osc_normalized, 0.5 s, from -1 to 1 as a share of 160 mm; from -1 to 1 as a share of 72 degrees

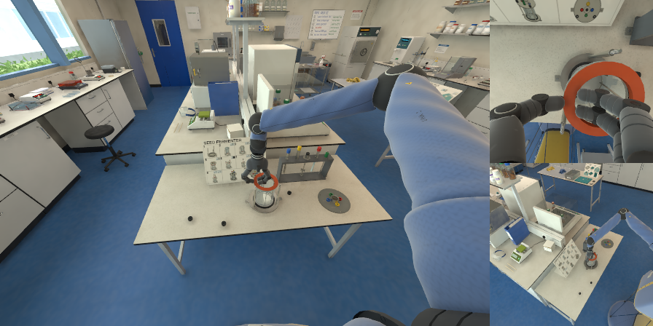R 753 -148 969, 0 0 -100, -2 -100 0, 17, tips 0 -22 157, 15 18 160, -15 18 161. Base. Camera 142 -15 1637, 76 -9 -65, -12 -99 0

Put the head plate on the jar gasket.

[-0.007, -0.001, 0.179, 0.000, 0.000, 0.000, 0.50, 0.000, -0.054, 0.009, 0.000, 0.068, 0.001, 0.000, 0.065, 0.001, 0.000, 0.000, 0.000]
